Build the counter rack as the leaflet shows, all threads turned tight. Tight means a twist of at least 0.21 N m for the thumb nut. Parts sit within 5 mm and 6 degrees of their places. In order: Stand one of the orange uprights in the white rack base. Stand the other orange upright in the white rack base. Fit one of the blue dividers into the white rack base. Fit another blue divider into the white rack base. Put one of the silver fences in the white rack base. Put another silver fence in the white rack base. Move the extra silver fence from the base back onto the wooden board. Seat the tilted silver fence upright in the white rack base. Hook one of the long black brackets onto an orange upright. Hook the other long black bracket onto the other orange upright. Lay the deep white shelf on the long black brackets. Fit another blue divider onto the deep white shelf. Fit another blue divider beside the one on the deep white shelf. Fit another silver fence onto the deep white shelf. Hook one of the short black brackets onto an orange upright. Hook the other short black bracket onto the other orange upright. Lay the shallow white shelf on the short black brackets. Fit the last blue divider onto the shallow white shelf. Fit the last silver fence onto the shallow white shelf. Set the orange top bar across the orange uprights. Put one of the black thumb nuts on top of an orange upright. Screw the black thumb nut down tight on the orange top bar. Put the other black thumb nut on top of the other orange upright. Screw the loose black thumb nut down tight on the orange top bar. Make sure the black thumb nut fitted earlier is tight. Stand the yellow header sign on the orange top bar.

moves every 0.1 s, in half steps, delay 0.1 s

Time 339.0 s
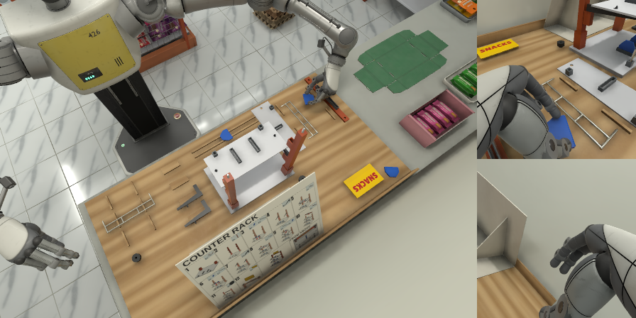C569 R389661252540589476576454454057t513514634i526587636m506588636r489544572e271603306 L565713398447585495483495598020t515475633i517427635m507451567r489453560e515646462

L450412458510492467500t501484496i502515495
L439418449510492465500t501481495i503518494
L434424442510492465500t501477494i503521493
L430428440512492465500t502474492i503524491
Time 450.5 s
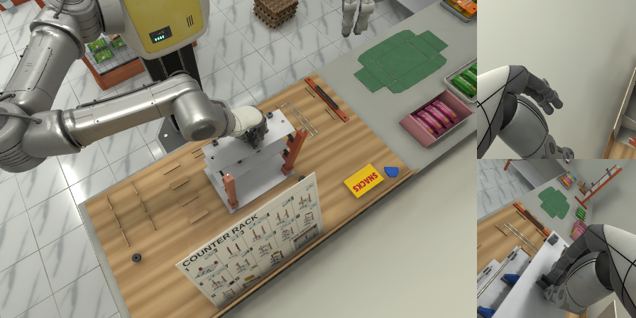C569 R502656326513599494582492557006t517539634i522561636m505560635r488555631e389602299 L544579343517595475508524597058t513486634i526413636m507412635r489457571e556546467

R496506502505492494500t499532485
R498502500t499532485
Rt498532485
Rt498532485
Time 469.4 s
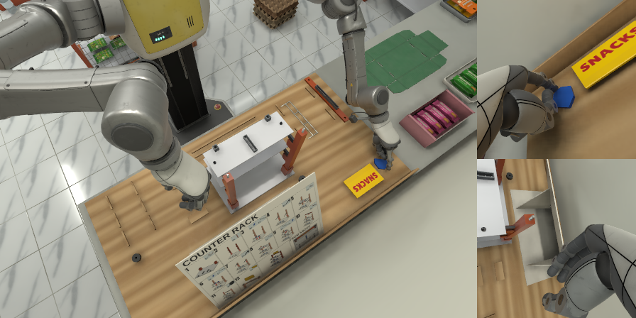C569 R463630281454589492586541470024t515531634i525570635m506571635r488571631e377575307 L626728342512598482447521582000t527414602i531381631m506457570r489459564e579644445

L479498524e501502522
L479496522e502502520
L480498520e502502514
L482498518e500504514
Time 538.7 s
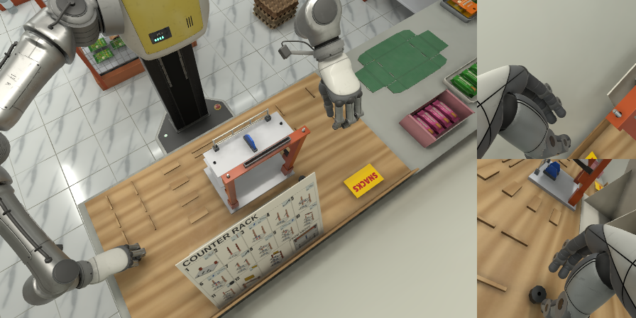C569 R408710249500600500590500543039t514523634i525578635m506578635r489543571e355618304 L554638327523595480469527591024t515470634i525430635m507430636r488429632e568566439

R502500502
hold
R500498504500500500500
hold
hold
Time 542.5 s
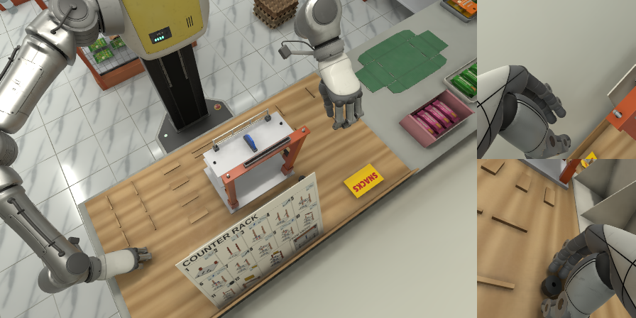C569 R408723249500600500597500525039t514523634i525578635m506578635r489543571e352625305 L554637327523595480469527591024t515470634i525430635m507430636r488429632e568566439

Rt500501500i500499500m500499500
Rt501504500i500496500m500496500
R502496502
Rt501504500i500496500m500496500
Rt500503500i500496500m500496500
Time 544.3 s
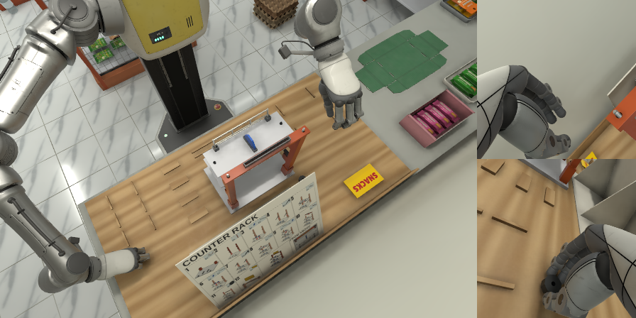C569 R408723249500600500597500525020t516532634i526569635m507568635r489543567e353625305 L554637327523595480469527591024t515470634i525430635m507430636r488429632e568566439

Rt501512497i499493498r500501497
Rt501512497r500501497
R502494504t501512497r500501497
R504474504500498500500t501513497i499492498
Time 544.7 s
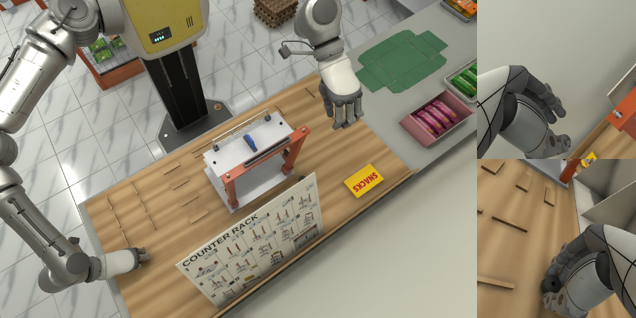C569 R408723249500600500597500525020t516532634i526569635m507567635r489544563e353625305 L554637327523595480469527591024t515470634i525430635m507430636r488429632e568566439

R507452507498492500500t501513497r500501498
R519436512498482500500t501513496r500502499
R532432522500474500500t501514496m499494498e517468492
R545428527502468502500t501515495i499491497
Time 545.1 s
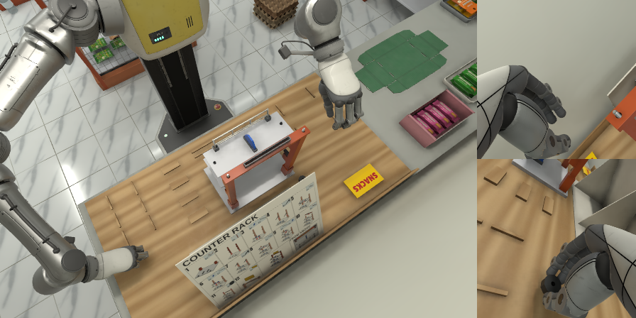C569 R410715250501600499595500531020t516532634i526569635m507567635r489546560e351620306 L554637327523595480469527591024t515470634i525430635m507430636r488429632e568566439

R553426530500464502500t501515495
R559428533500462500500t501514495
R558430535502462500500t501514496i498491497 L500498504
R560430537502462500500t501514496e546478485
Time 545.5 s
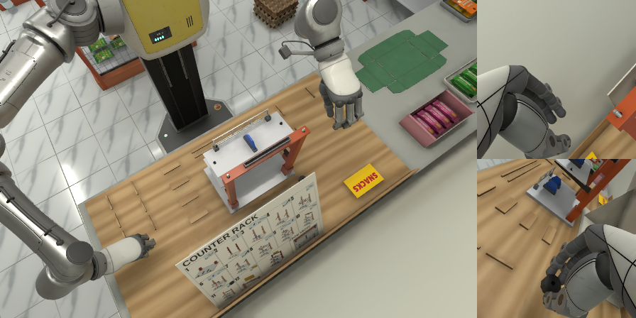C569 R419702255500600499586501551019t516533633i526569635m506567635r489547560e355613304 L555638327523595480469527591024t515470634i525430635m507430636r488429632e568566439

R562430537500462500500t501514496e550472486
R562432537500462502500t501514496
R562432537502464502500t501514496
R560434537502464500500t501514496
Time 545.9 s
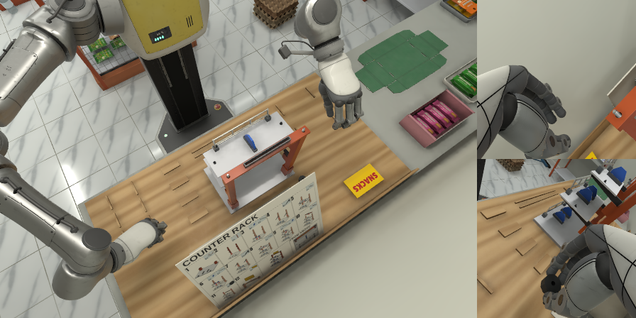C569 R432687262500600499569501573019t516532633i526569635m506566635r489547560e363607302 L554637327523595480469527591024t515470634i525430635m507430636r488429632e568566439

R560434537500462500500t501514496
R560432537500462500500t500514496e565478491
R562432537500462500500t500514496e573474492
R562434537500464500500t500514496
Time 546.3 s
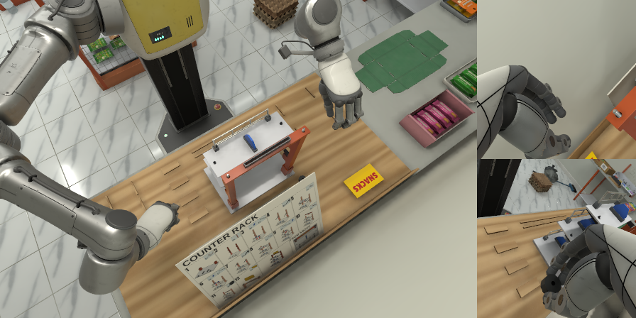C569 R446672270500600499543501590019t516532633i526569635m506566635r489547560e374603300 L554637327523595480469527591024t515470634i525430635m507430636r488429632e568566439

R560434537500464502500t500514496
R558434537502464502500t500514496
R560434537502462500500t500514496
R562434537500462500500t500514496e588478508
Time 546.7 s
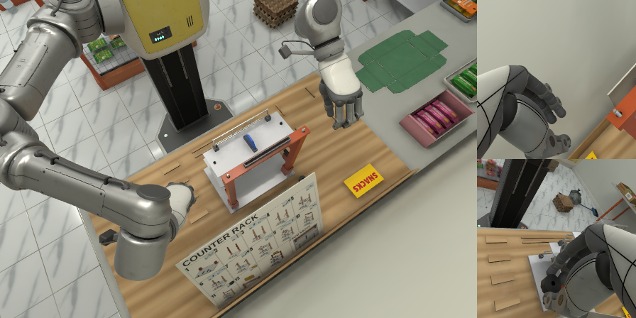C569 R459658277500600499517501599019t516532633i526569635m506566635r489547560e387597300 L555637327523595480469527591024t515470634i525430635m507430636r488429632e568566439

R560434537500464500500t500514496e587472514
R560434537500464500500t500514496
R560438537500464502500t500514496
R560442537500464502500t500514496m501495498
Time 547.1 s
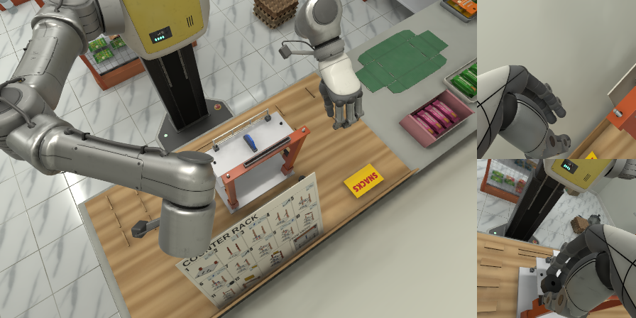C569 R471646284500600500493500600019t516532633i526569635m506566635r489547560e404592302 L555637327523595480469527591024t515470634i525430635m507430636r488429632e568566439

R558448535500466500500t500514496e596466537
R551470532498472500500t500514496e586460540
R539490527498478500500t500514496e568470538
R520510516t500514496e542492521
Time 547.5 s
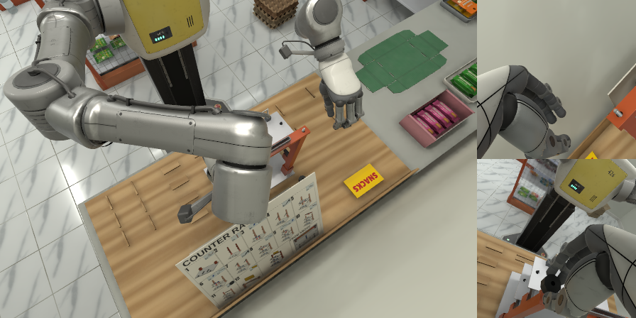C569 R486634292500600500466500594019t516532633i526569635m507566635r489547560e422585309 L555638327523595480469527591024t515470634i525430635m507430636r488429632e568566439

R504520504500496500500t500514496
R494518499t500514496
Rt500514496
Rt500514496
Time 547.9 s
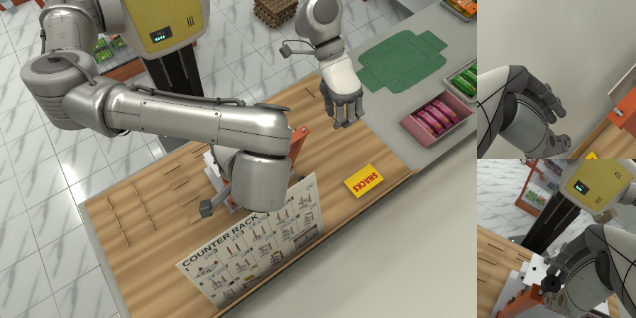C569 R489637293499600500460500592019t516532633i526568635m507566635r489547560e426584311 L555638327523595480469527591024t515470634i525430635m507430636r488429632e568566439

Rt500514496
Rt500514496
Rt500514496
Rt500514496
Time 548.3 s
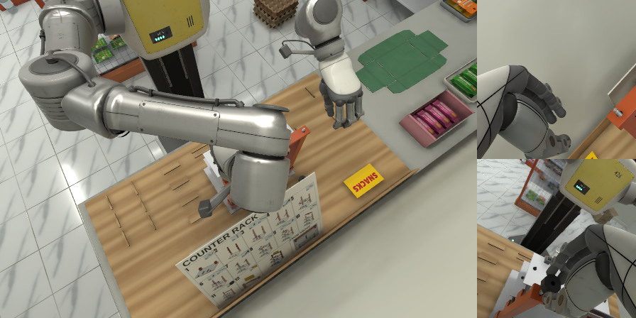C569 R488637293500600499460500592019t516532633i526568635m507566635r489547560e426584311 L555637327523595480469527591024t515470634i525430635m507430636r488429632e568566439

R494500501t500514496
Rt500514496
R494498501t500514496
Rt500514496
Rt500514496
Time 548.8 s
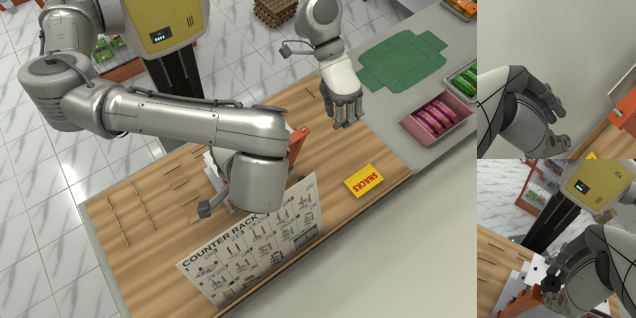C569 R488637293500600499460500592019t516532633i526568635m507566635r489547560e425584310 L555638327523595480469527591024t515470634i525430635m507430636r488429632e568566439

R498502502t500514496
R502504502t500514496
R502508504500502498500t500514496i498490497
R502508504t500514496
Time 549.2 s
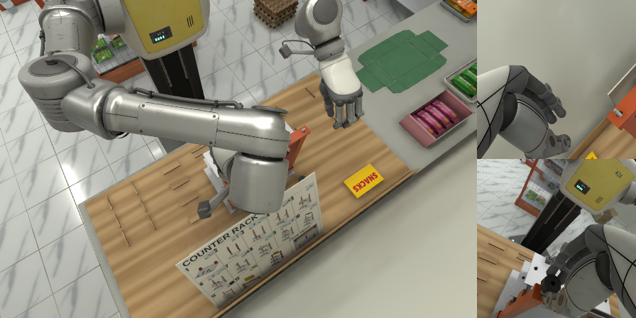C569 R488638293500600499460500592019t516532633i526568635m507566635r489547560e426584310 L555637327523595480469527591024t515470634i525430635m507430636r488429632e568566439

R498508502t500514496
R498508502t500514496
R496510502t500514496
R496510502t500514496
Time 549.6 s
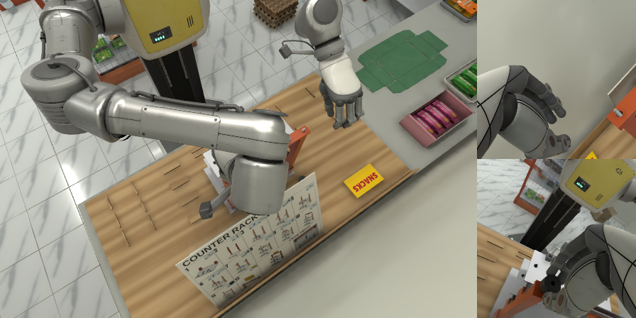C569 R489640293500600500461500592019t516532633i526568635m507566635r489547560e426585310 L555637327523595480469527591024t515470634i525430635m507430636r488429632e568566439

R496510502t500514496
R498506502t500514496
Rt500514496
Rt500514496
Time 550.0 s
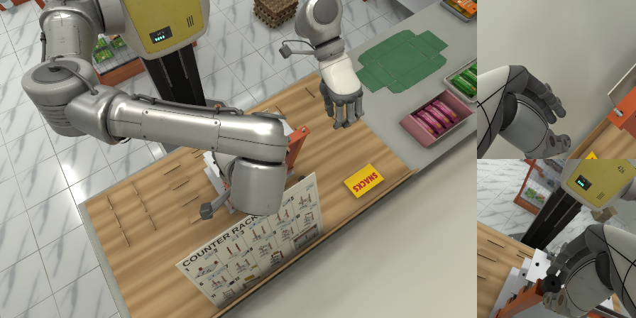C569 R489642294500600500461501592019t516532633i526568635m507566635r489547560e425586310 L555637327523595480469527591024t515470634i525430635m507430636r488429632e568566439

R498498502t500514496
Rt500514496
R496500502t500514496
Rt500514496
Rt500514496
Rt500514496
R498500502500506500500t500513496i499491497m500496498
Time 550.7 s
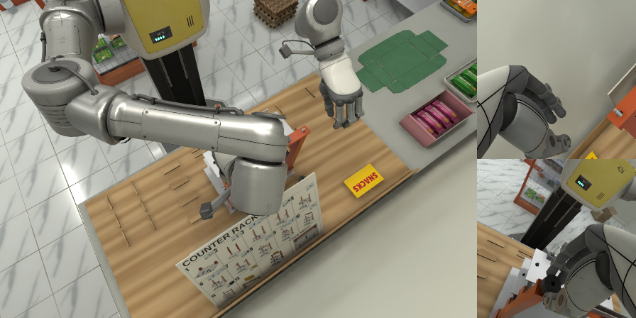C569 R489642294500600500461500592019t516532633i526568635m507566635r489547560e425586309 L555637327523595480469527591024t515470634i525430635m507430636r488429632e568566439

R498500502500524500500t500512497i499492498
R496500502500548500500t500512497m500497499
R496500500500574498500t500511497i498493498e444490483
R496500500500594498500t500511497e416494476
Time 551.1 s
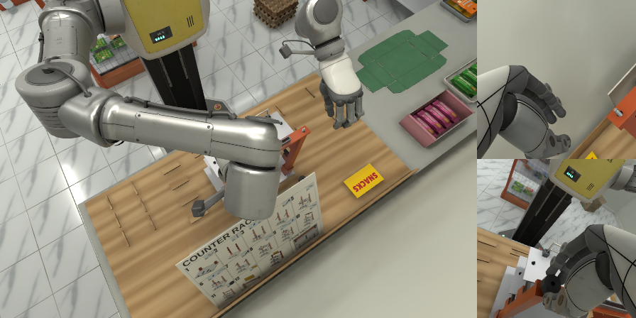C569 R489642294500600499478500598020t515531634i526568635m507566634r489547560e422586308 L555638327523595480469527591024t515470634i525430635m507430636r488429632e568566439

R494500501500602498500t500511497e397508470
R496500502502602496500t500511497
R496498502500602496500t500512497i499494498m499498499
R496498502500602498500t500512497
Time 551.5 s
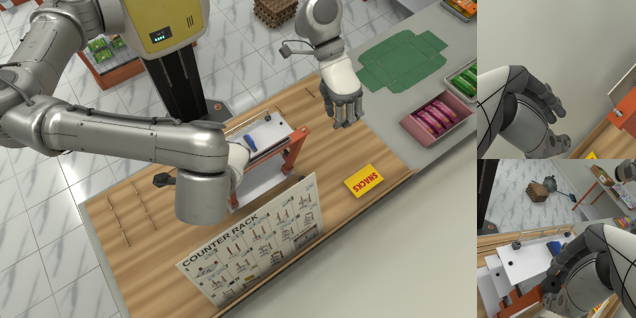C569 R489642293500600499547501589020t515531634i526568635m507566634r489547560e401584304 L555637327523595480469527591024t515470634i525430635m507430636r488429632e568566439

R498498504500602498500t500511497m500498499e423442521
R498500504500602496500t500511497
R499500506498596496500t500511497e474402549
R499500506498588498500t500511497
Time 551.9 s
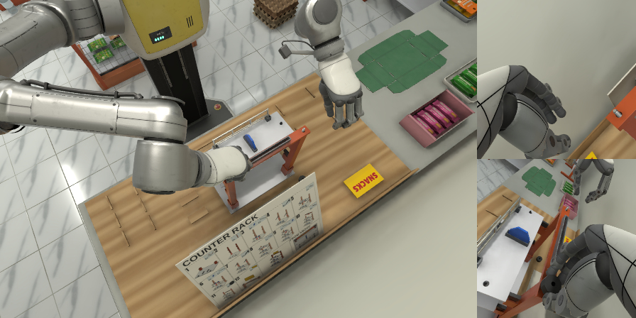C569 R489642293499600500591501542020t515531634i526568635m506567634r489547560e384572308 L555637327523595480469527591024t515470634i525430635m507430636r488429632e568566439

R499498506500564498500t500511497e537396567
R499498506500540498500t500511497
R500498504498528500500t500511497
R500498504498524500500t500511497e547450546
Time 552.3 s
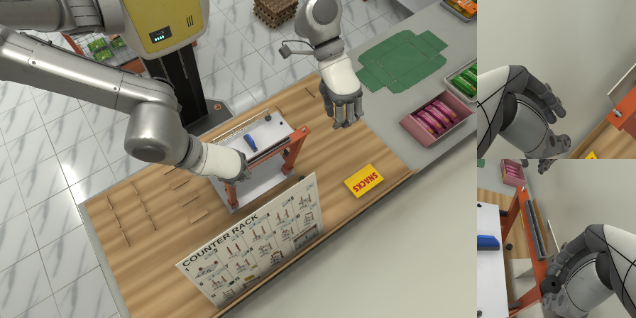C569 R489642293501600501599499486020t515531634i526568635m507567634r489547560e388552321 L555638327523595480469527591024t515470634i525430635m507430636r488429632e568566439

R499500506498522500500t500511497e553454548
R498498504498522500500t500511497e553460546
R498498504498524502500t500511497e528480523
R499500506500524502500t500511497
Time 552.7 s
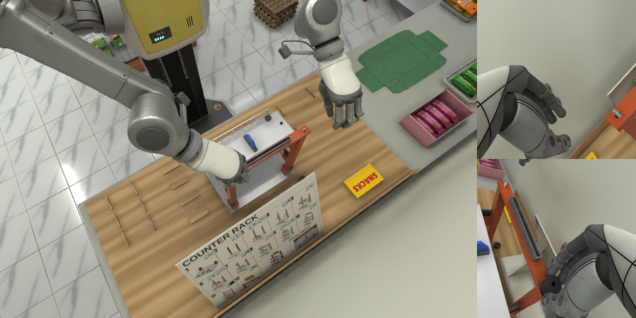C569 R489642293501600500595499469020t515531633i526568635m507567634r489547560e398541331 L554637327523595480469527591024t515470634i525430635m507430636r488429632e568566439

R497502506500534500500t500511497e461540455
R498500504500564498500t500511497e453566434
R498498502498590498500t500510497e479566439
R500498502498600498500t500510498
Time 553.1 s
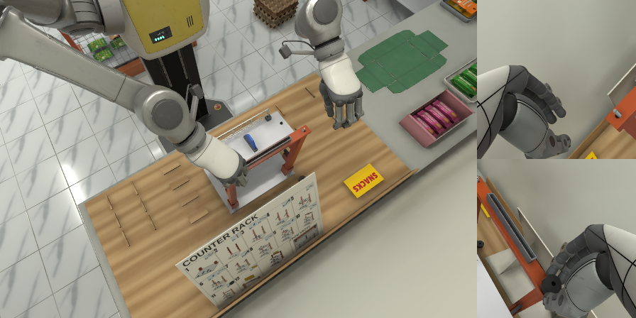C569 R489642294500600500581500442020t516532633i526568635m507567634r489547560e391547325 L555637327523595480469527591024t515470634i525430635m507430636r488429632e568566439

R502498504500602500500t500510498
R502498504500604500500t500511498
R500498504500604502500t500511497
R500498502500602502500t500511497e614492541
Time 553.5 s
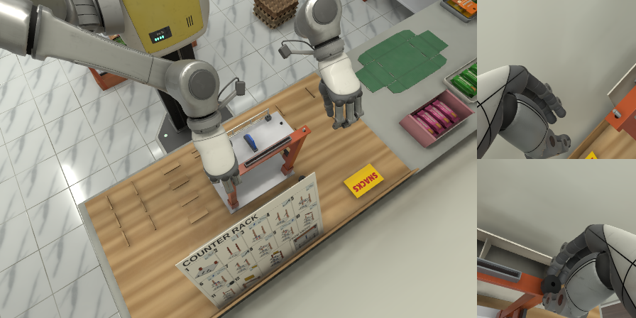C569 R489642293501600500521500402020t515531634i526568635m507567634r489547560e402549324 L555637327523595480469527591024t515470634i525430635m507430636r488429632e568566439

R500498502500602502500t500511497
R500498504500602502500t500511497
R498498504500602502500t500511497e598530525
R498498502502602502500t500511497
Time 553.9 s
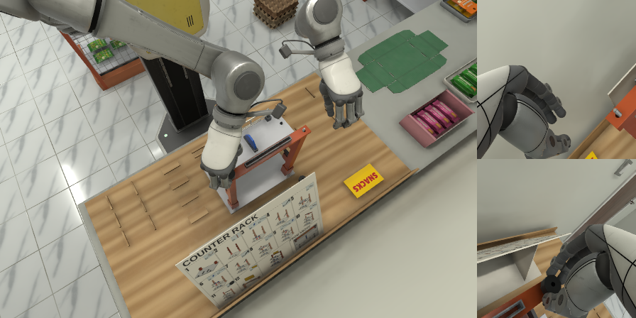C569 R489642293502600499457500410020t515531634i526568635m507567634r489547560e423549331 L555637327523595480469527591024t515470634i525430635m507430636r488429632e568566439

R498498502502594502500t500511497
R498498504502576502500t500511497
R498498504502550502500t500511497
R498498504502526500500t500511497
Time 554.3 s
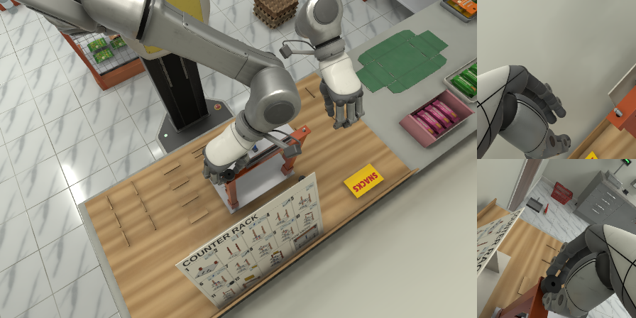C569 R489642293500600499407500464020t515531634i526568635m507567634r489547560e436556334 L555638327523595480469527591024t515470634i525430635m507430636r488429632e568566439

Rt500511497
Rt500511497
Rt500511497
R498498500500500500500t500506499i499496499m500498500
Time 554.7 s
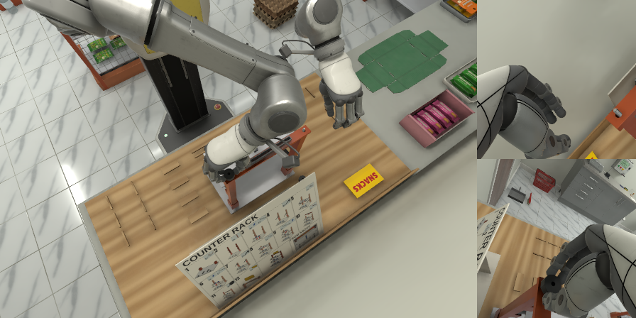C569 R489642294500600500403500475020t515531634i526568635m507567634r489547560e438558333 L555637327523595480469527591024t515470634i525430635m507430636r488429632e568566439

R496498500500502500500t500501500i500499500m500499500
R496498500500496500500t500499500i500501500m500501500
R496498500500474500500e496490504
R496498502500446500500t500499500i500501500m500501500
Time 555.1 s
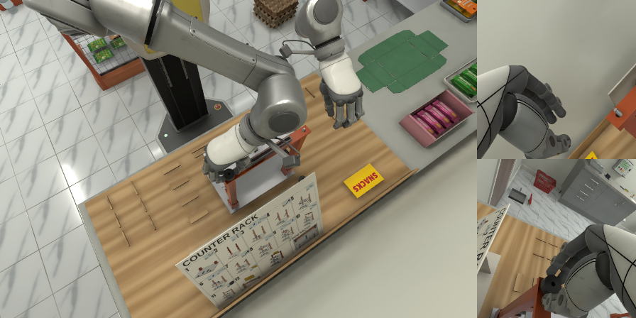C569 R489642294500600500404500472023t515530634i526570635m507568635r489547560e438558333 L555638327523595480469527591024t515470634i525430635m507430636r488429632e568566439

R496498502500418500500i500501500m500501500
R496498502500400500500t500497500i500503500m500503500
R496498502498394498500i500503500m500504500e422470481
R496498502498392498500
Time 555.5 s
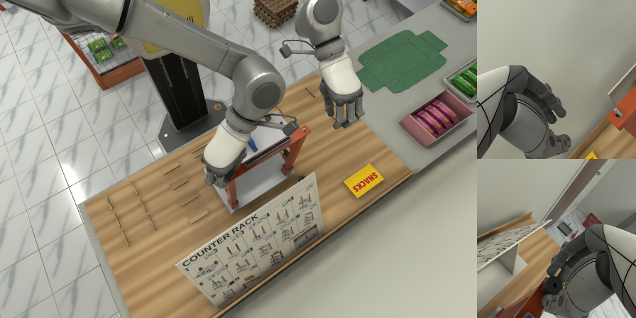C569 R489642293499600500431499428026t515529634i526571635m507570635r489547560e429551333 L555638327523595480469527591024t515470634i525430635m507430636r488429632e568566439

R496500502500392500500i500502500m500503500r500498504e403490467
R498500502500392500500r500497507
R498500502500392498500r500497507e391518453
R496500500502392498500r500499506
